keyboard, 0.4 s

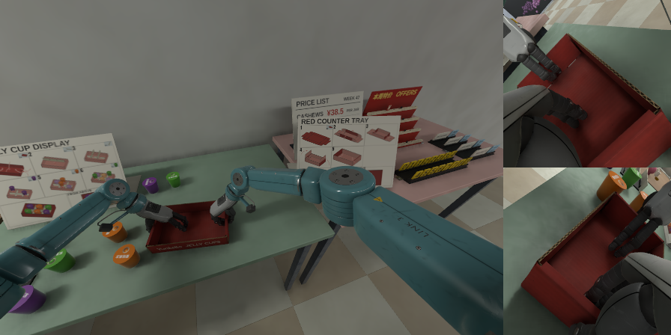R -95 560 355, 14 99 2, -98 14 -13, 8, tips 14 35 123, 20 58 125, 4 58 123. L -308 567 330, -4 100 1, -99 -4 -12, 96, tips 15 12 123, 22 -106 124, 4 -107 125. Base. Camera 1386, 0 64 77, 100 0 0

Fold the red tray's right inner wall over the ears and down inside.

R> r1 z6 thumb 1 -4 0 index 0 3 0 middle 0 2 0
